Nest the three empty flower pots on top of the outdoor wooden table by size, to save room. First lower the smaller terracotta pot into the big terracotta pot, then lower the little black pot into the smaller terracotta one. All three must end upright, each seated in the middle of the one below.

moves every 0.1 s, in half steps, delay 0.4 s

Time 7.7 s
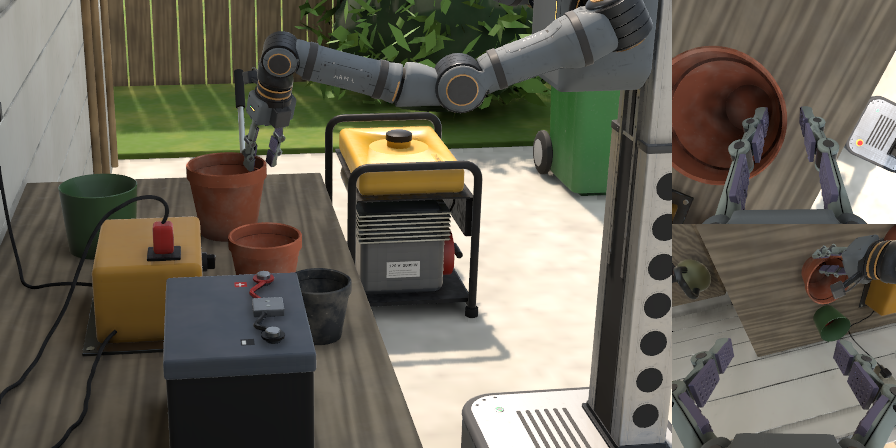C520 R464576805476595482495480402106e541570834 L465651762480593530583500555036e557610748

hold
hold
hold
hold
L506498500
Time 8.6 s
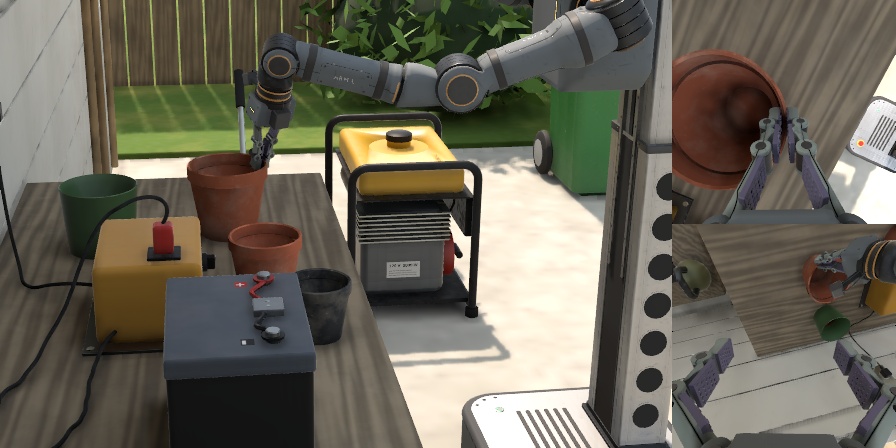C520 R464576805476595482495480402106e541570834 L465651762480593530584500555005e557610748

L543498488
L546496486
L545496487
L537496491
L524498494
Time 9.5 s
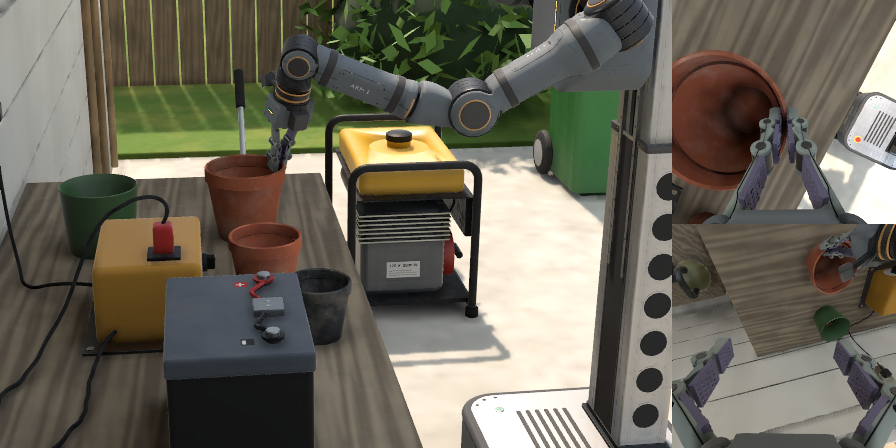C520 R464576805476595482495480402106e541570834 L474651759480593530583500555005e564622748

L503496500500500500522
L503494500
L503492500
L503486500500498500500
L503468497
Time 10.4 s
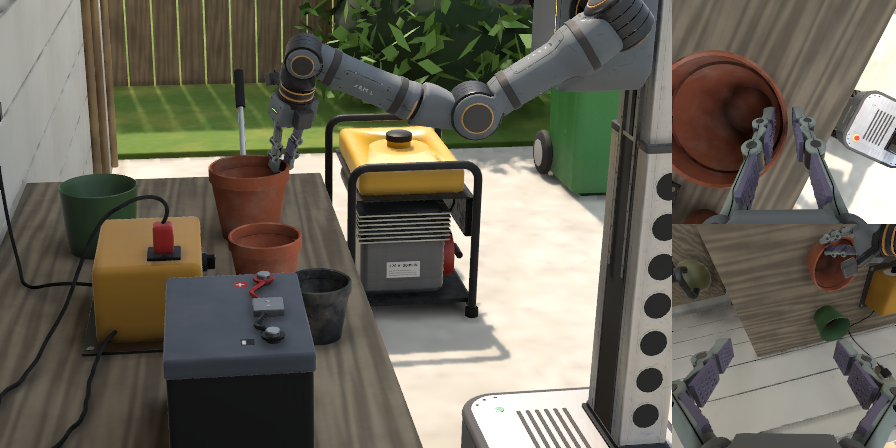C520 R464576805476595482495480402106e541570834 L475650759480593530584500555025e564622747

L499444423500466500500
L498464408500458500497
L498470392501456501497
L499474381501454501500
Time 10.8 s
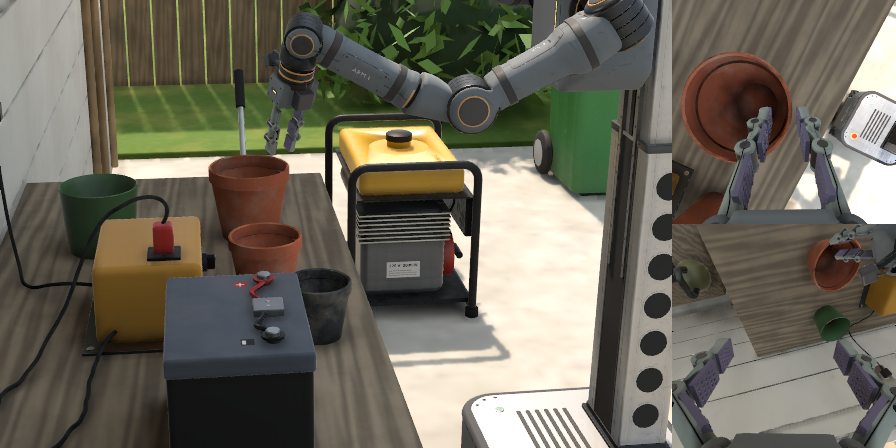C520 R464576805476595482495480402106e541570834 L475639755479593530582500557028e562618745

L499474378501454501500
L500476385499454501500
L499478394499454501500
L500480401499454501500
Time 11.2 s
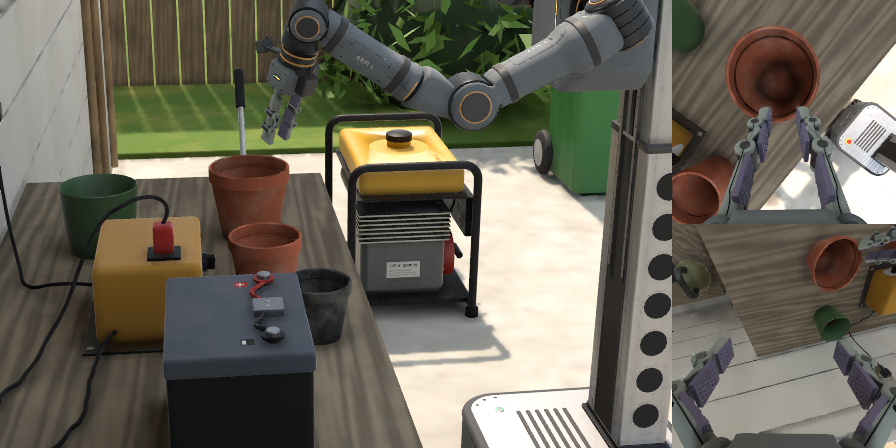C520 R464576805476595482495480402106e541570834 L474630740473593525567500574028e561616736

L500480404500454503500
L500478404500454503500
L499480405499454501500
L500482412499454501500
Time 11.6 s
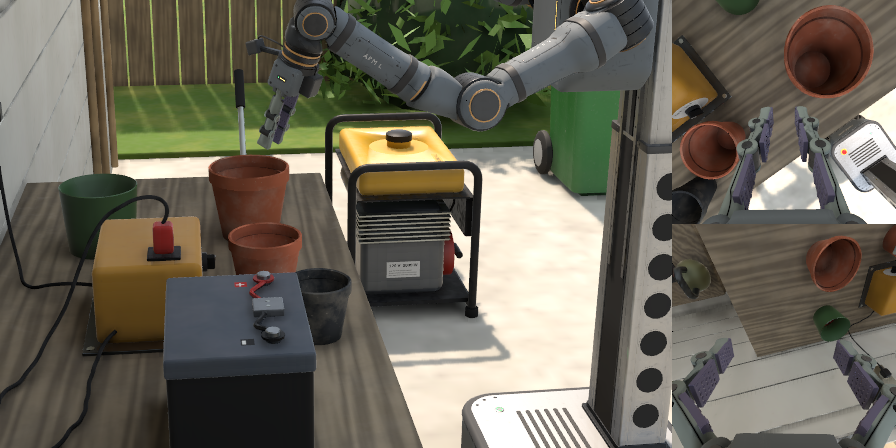C520 R464576804476595482495480402106e541570834 L473626719466593517544500590025e562613726

L500484422499456501500
L502490421499460501500
L501494414499466501500
L501498419500474500500
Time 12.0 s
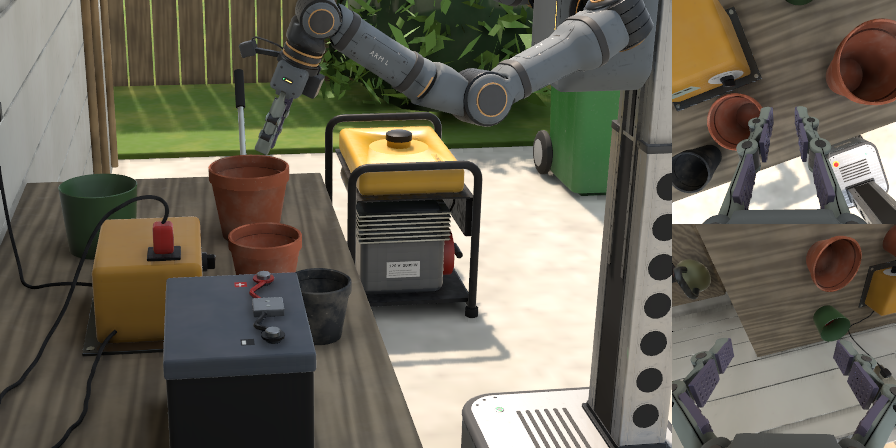C520 R464576805476595482495480402106e541571834 L472623701462592507518499598025e563609719

L501500435499480501500
L502498463499488501500
hold
hold
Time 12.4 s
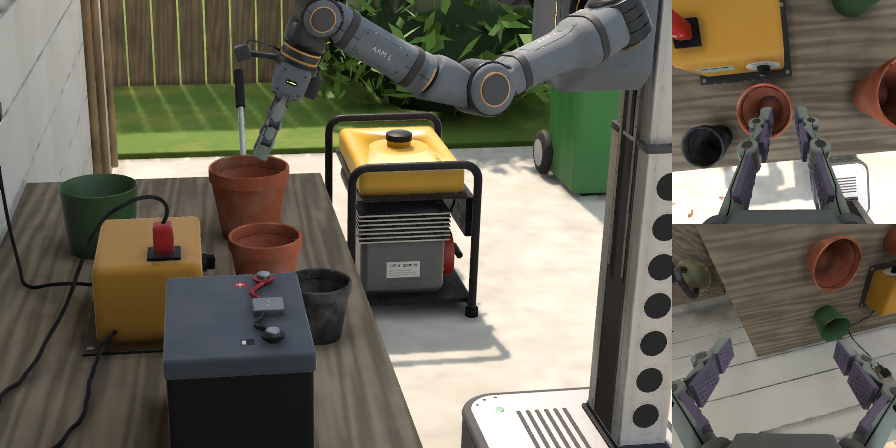C520 R464576805476595482495480402106e541571834 L471622686462592498493499600025e563603714

hold
hold
hold
hold
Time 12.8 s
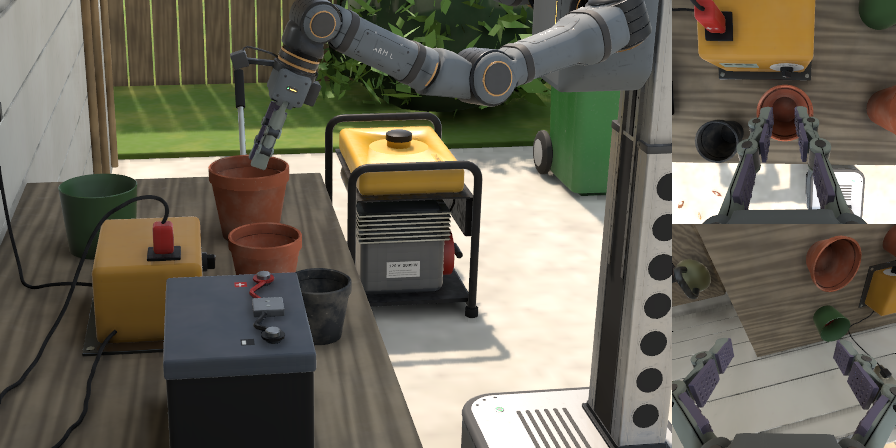C520 R464576804476595482495481402106e541571834 L471622677462592494484499599025e563599712

L502498506
L501498507
hold
hold
hold
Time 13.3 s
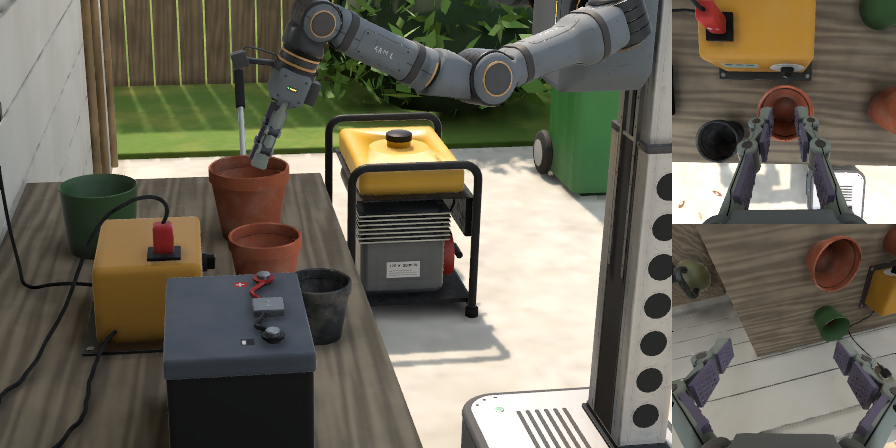C520 R464576804476595482495481402106e541570834 L471622677462592494484500599025e563599712

hold
R504506504e500502503 L505504503e497502503
R504520504e500516503 L505518503e497516503
R504540504e500534503 L504538504e497532503
R503556503e499552501 L503552503e497544503
R503558503e499554501 L503556503e497546503
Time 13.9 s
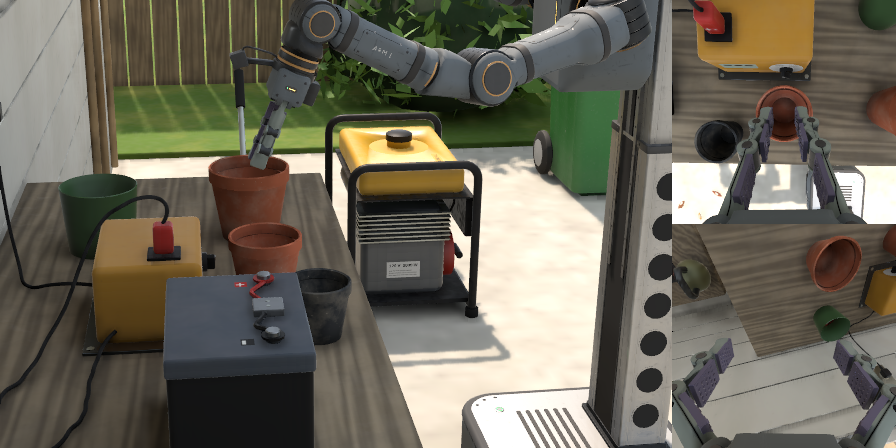C520 R464576804476595482495480402106e541570834 L471622678462592494484500599025e563599712

R504550502e500546500 L503548503e497542503
R505542503e501540501 L503542503e497540503
R505542503e501538501 L503540503e496540501
R505550503e500546503 L503548503e497544503
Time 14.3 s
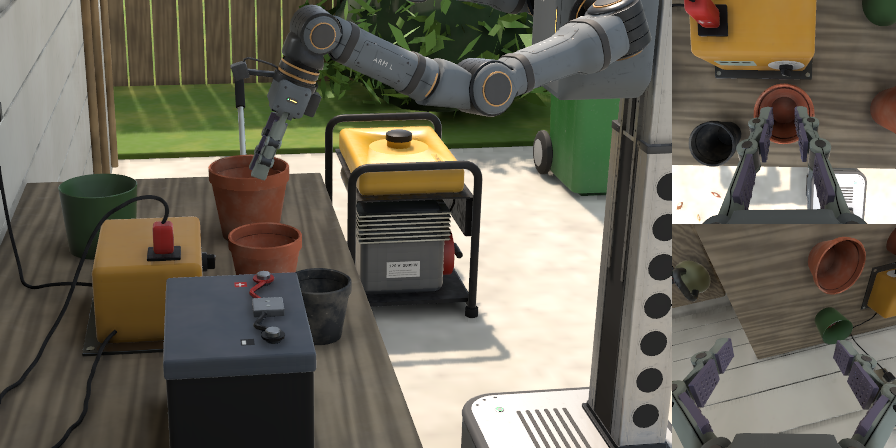C520 R464582805476595482495480402106e541577834 L471628678462592494484500599025e563604712

R503552503e500546503 L503548503e497544503
R503550503e500544503 L503546503e497544503
R503546503e500540503 L503544503e497544503
R505540503e503534503 L504538502e496540501
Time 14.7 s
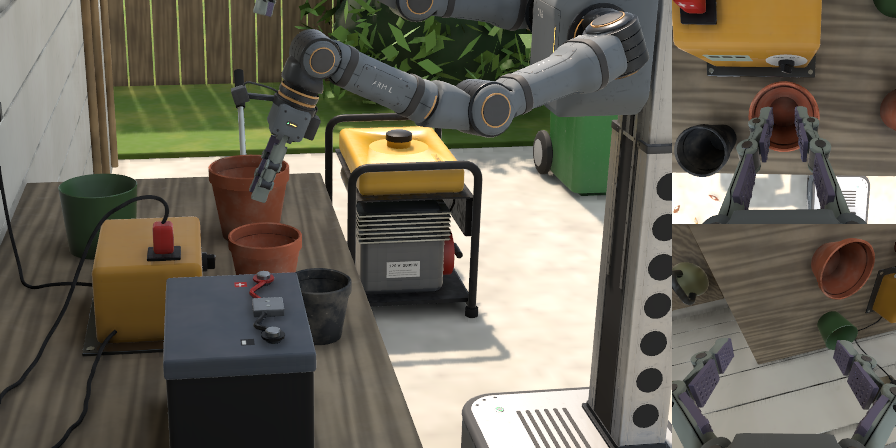C520 R464591805476595482495480402106e541586834 L471637678462592494484500599025e563613712

R505526503e503520503 L504526502e494528502
hold
hold
hold
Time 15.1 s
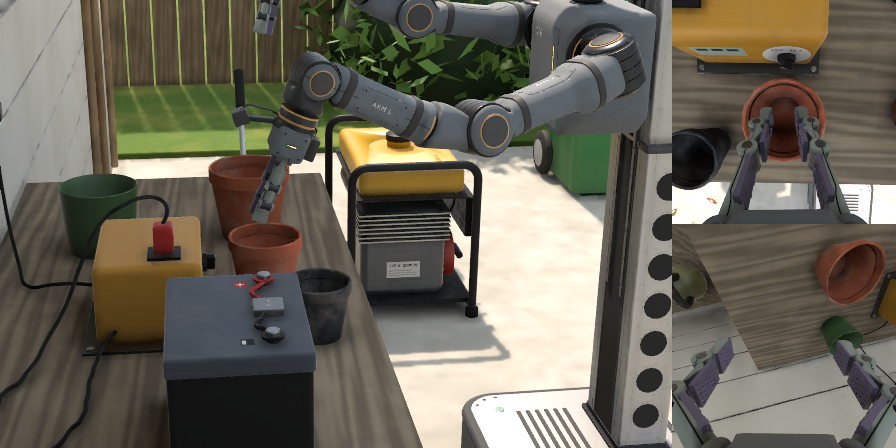C520 R464600804476595482495481402106e541595834 L471646678462592494484500599025e563622712

hold
hold
L503512503500500494500
R503500503 L500528503501500489500
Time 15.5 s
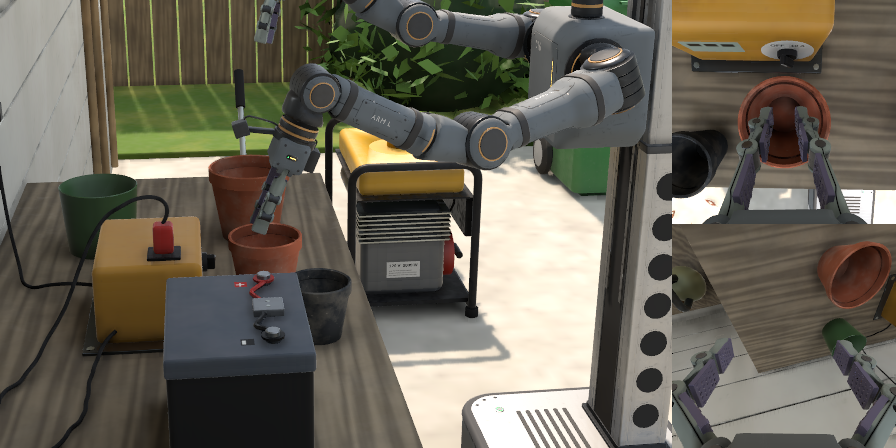C520 R464604804476595482495481402106e541598834 L471649678462592494484500599025e562626712

L499552501502500487500
L497570503502500487500
L500580503
L503578503
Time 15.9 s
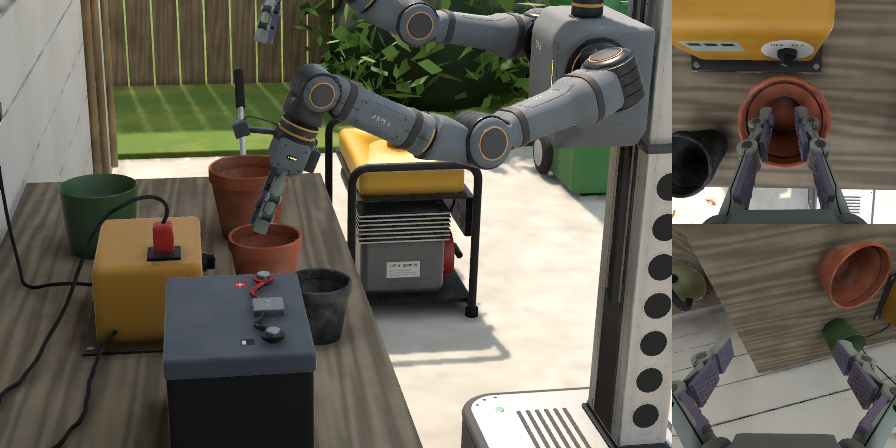C520 R464604805476595482495481402106e541598834 L471650678462592494484500599025e562626712

L505566503
L505552503499500501540
L505532503499500501540
L505514503499500501540
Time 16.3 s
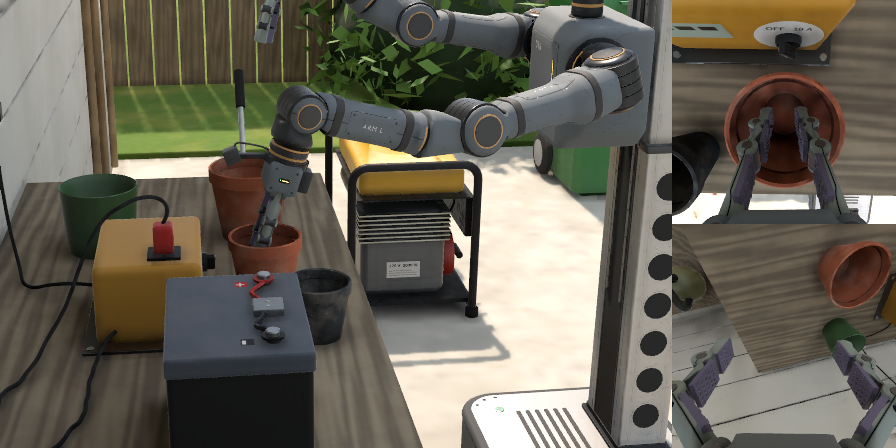C520 R464604805476595482495480402106e541598834 L470661677470595496484499599025e560621714

L505502503500500500540
L505498503500500500540
L503496503500500500540
L504498504500500500540
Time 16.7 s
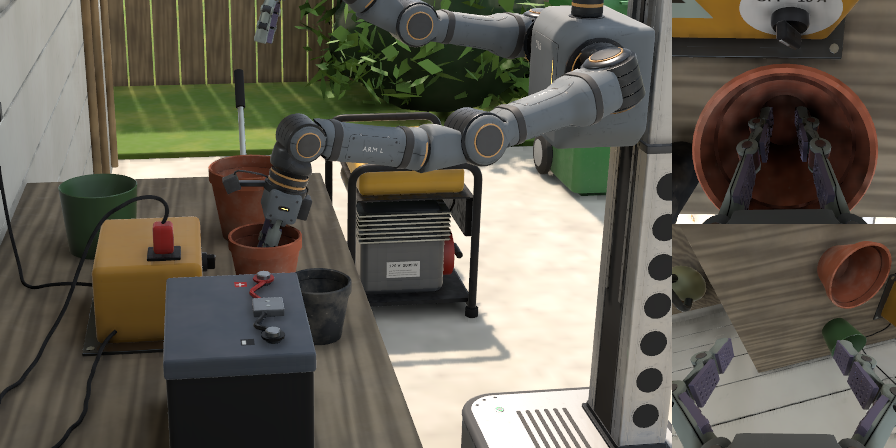C520 R464604804476595482495480402106e541598834 L470672677470595495484500599025e561626714

L504496504500500500537
hold
L505494503
hold
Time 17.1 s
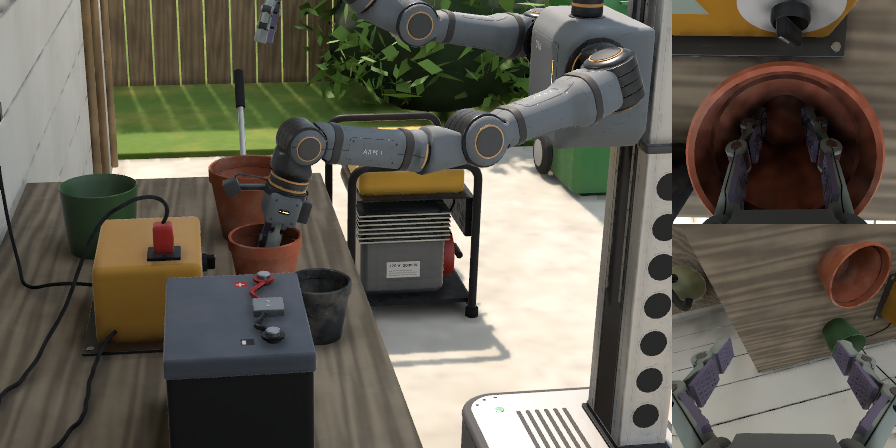C520 R464604805476595482495480402106e541598834 L470673677470595495484500599046e561626714

hold
hold
hold
hold
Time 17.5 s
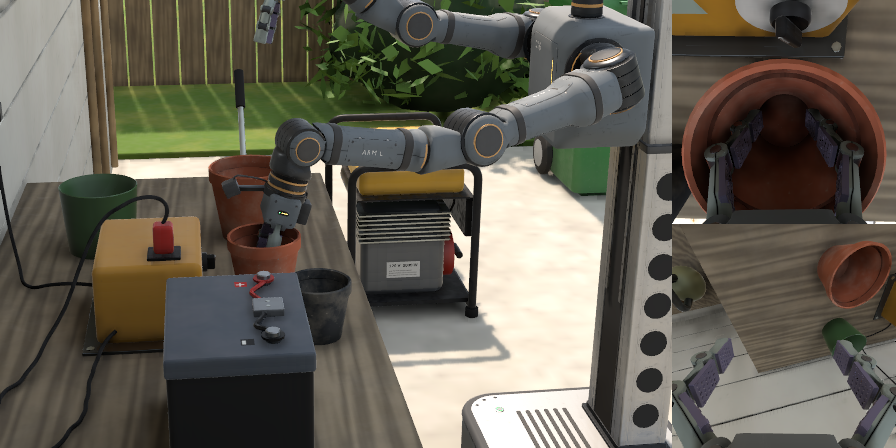C520 R464604804476595482495481402106e541598834 L470673677470595495484500599064e561625714

L507474505499498501500
L508452503500498503503
L508424503
L507410502
L505414503
L504432504
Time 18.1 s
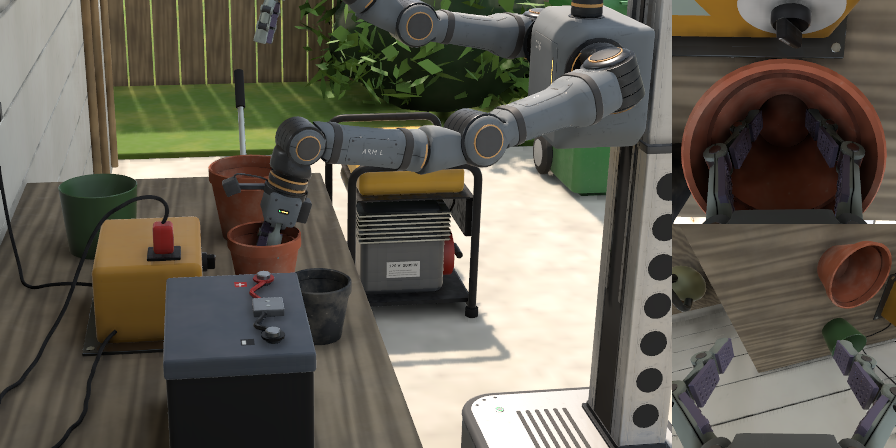C520 R464604804476595482495481402106e541598834 L470671677470595495483500599064e561626714

L505460506
hold
hold
hold
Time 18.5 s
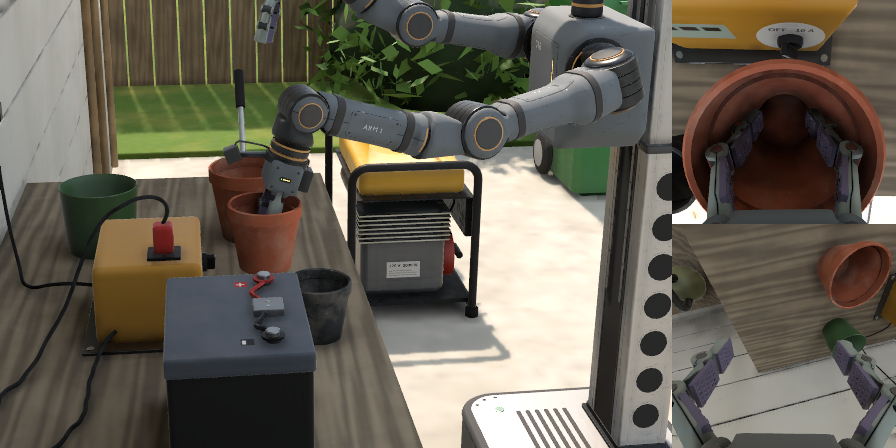C520 R464604805476595482495481402106e541598834 L470658677469595495483500599062e561622714

L505478503
L505458506
L502428514
L501410528500502500500
L497408551500510500500
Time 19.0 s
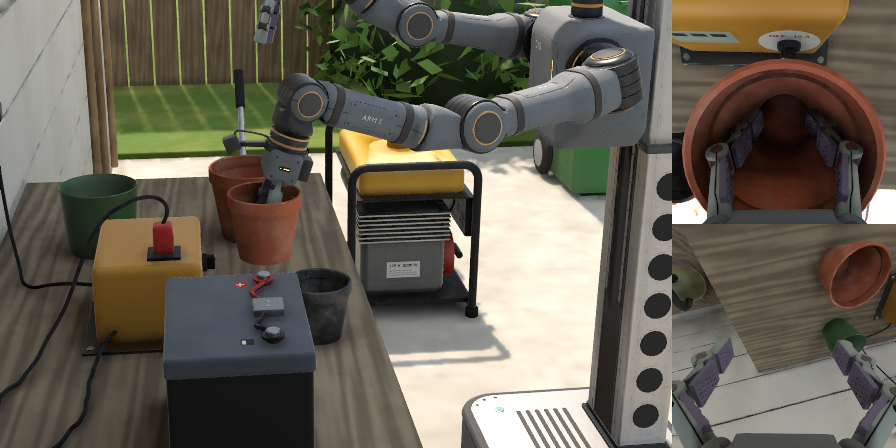C520 R464604804476595482495481402106e541598834 L470655677469595495483500599062e560619714

L494424572499520499500
L489450596499530499500
L485470610500534500500
L484488621500538500500
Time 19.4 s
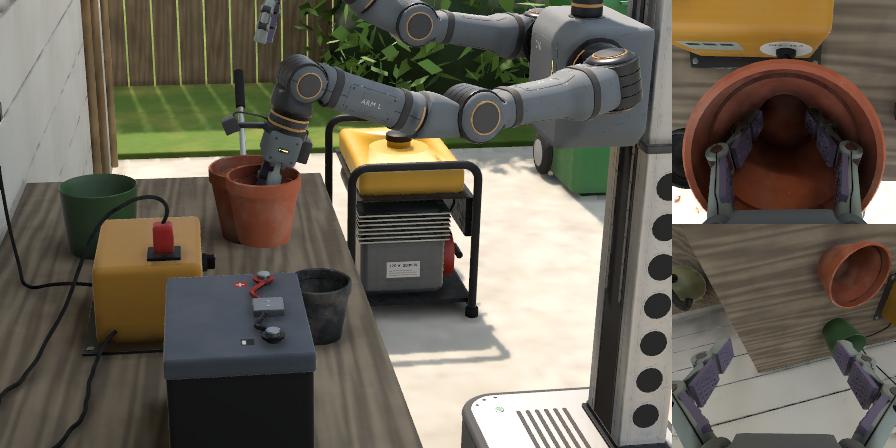C520 R464604804476595482495481402106e541598834 L470645679469595495483499599062e559613715

L484494627500536500500
L482496628500530500500
L481496629500522500500
L482496628501516499500
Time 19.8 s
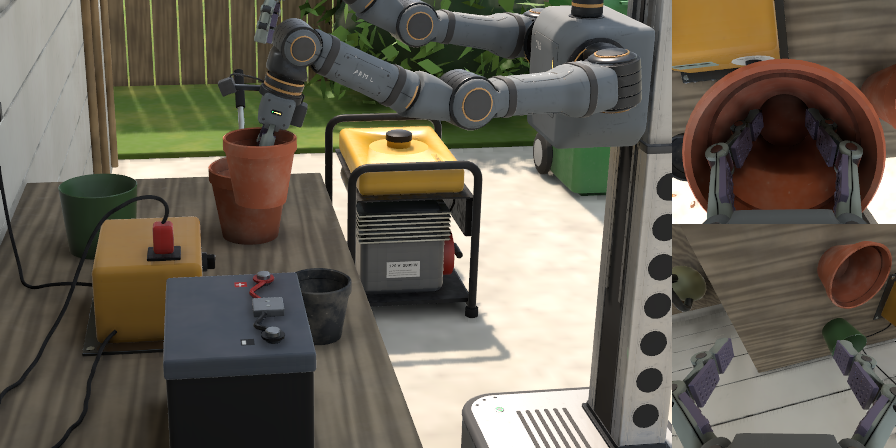C520 R464604805476595482495481402106e541598834 L467635693469595499498500600062e556611720

L484496627501514499500
L484496621501512499500
L486496611500510500500
L489496587500506500500
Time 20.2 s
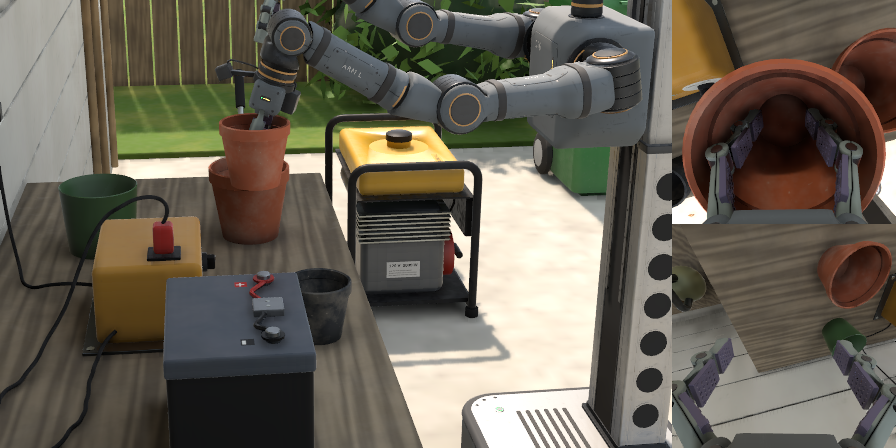C520 R464604805476595482495481402106e541598834 L464635715469595505517501599062e554615729

L493494562500504500500
L499494533
hold
hold
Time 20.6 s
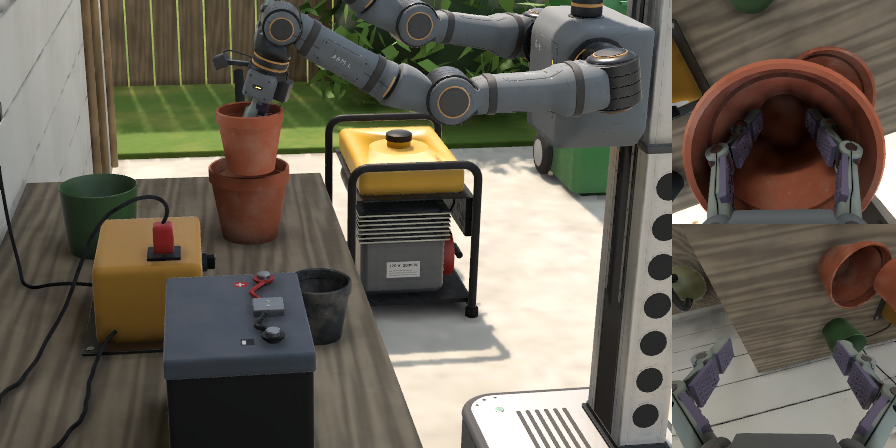C520 R464604805476595482495481402106e541598834 L460635736471595507525500597062e552613740

hold
hold
L502504517
L499518533501502501500
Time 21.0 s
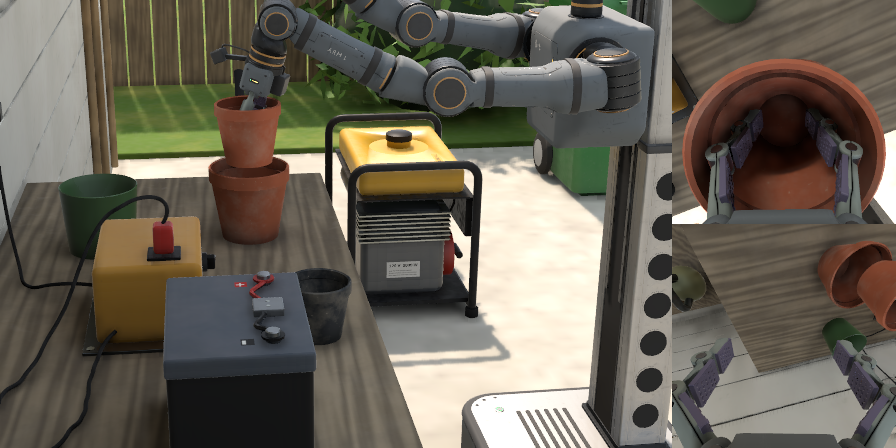C520 R464604805476595482495480402106e541598834 L459635744471595507526501596062e551611744

L499548538
L501578528
L503600516
L504608507
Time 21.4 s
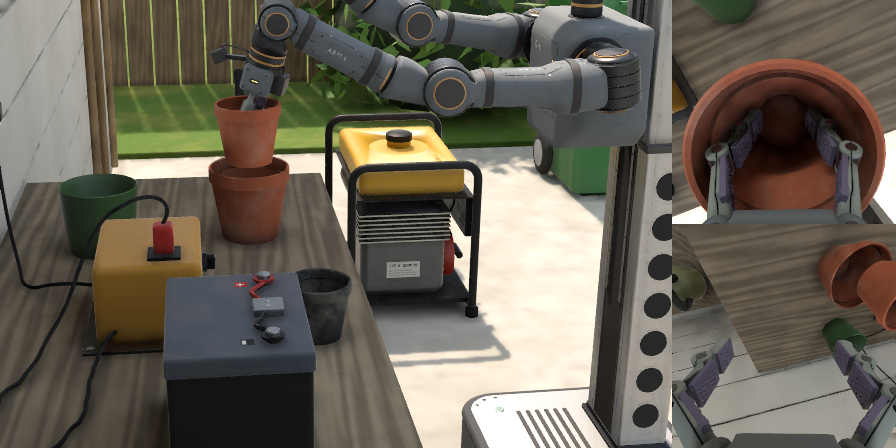C520 R464604805476595482495480402106e541598834 L459635745471595508526500596062e551611744

L505604503
L506596500
L506576500
L506556500
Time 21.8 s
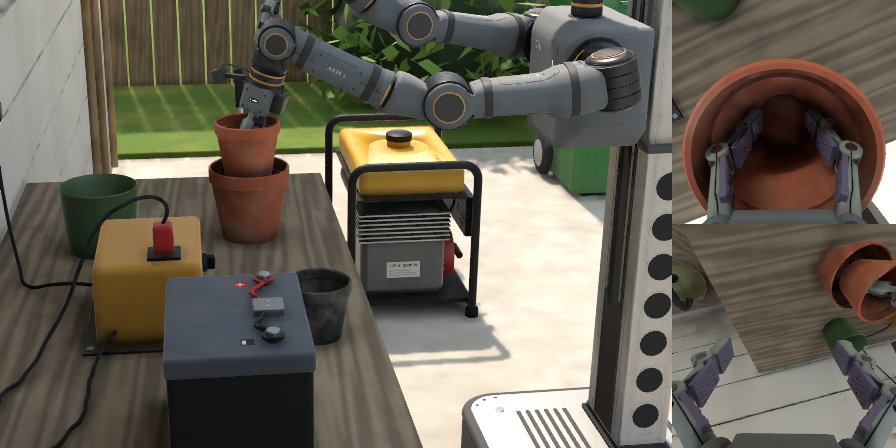C520 R464604805476595482495480402106e541598834 L458647750471595508527500596062e552620747

L506538500
L506530500
L506516500
L506506500
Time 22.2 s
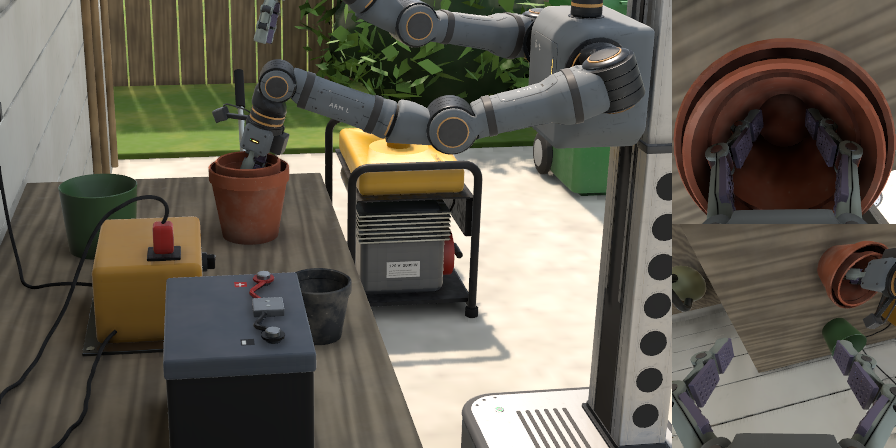C520 R464604805476595482495480402106e541598834 L458665750471595509527500596062e554630747

hold
hold
hold
L504498502500500500490
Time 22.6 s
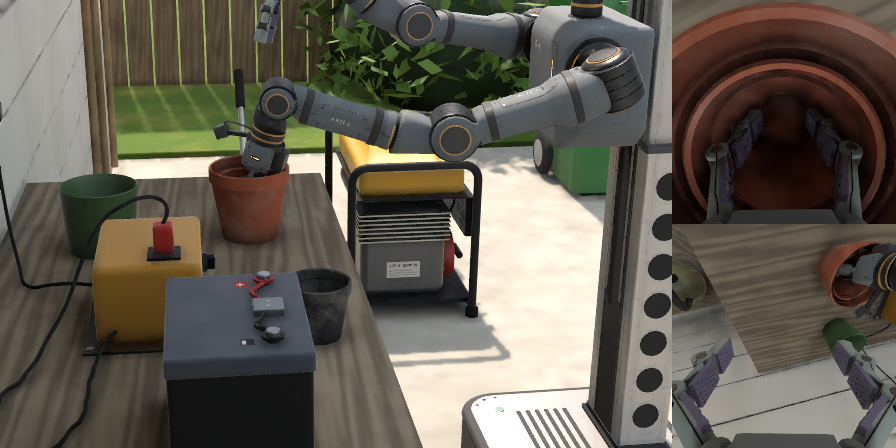C520 R464604805476595482495480402106e541598834 L458672750471595508527500596062e555633748

L504496502500500500490
L504494502500500500490
L504488502500500500490
L503468500500500500460
L503444500
L503412500500500500460
